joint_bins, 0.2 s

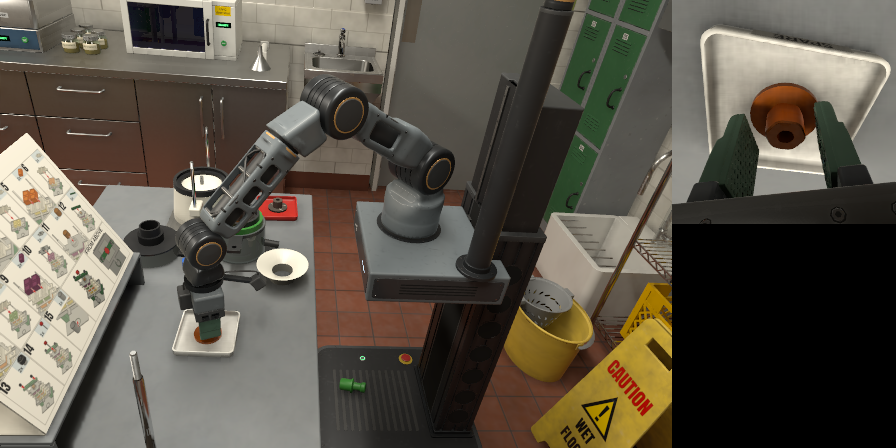R joints -33 51 84 1 45 12, 504 286 855, -1 0 -100, -34 94 1, 44. Torso joints 521. Base. Camera 356 991 1555, -10 -84 -54, -99 6 9

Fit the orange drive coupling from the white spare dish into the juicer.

128 132 127 128 126 128 121 128 128 128 128
